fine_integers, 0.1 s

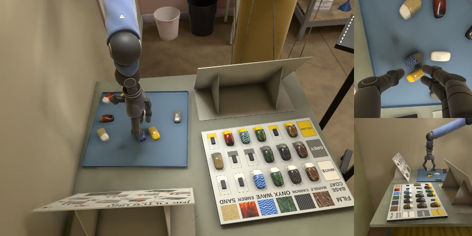R 740 -689 81, -2 1 -100, -99 17 2, 40, tips 0 -32 176, 15 30 178, -15 31 178. Base. Camera 1342 -518 886, -61 -4 -79, 2 100 -6
73977,-68914,8142,20180,-23953,-247,3966,0,-3173,17641,1517,3030,17802,-1517,3057,17830,0,0,0

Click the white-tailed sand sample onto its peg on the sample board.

73581,-74298,8126,17485,-25959,-182,3994,0,-3160,17634,1517,2964,17790,-1517,3069,17824,4,13,0
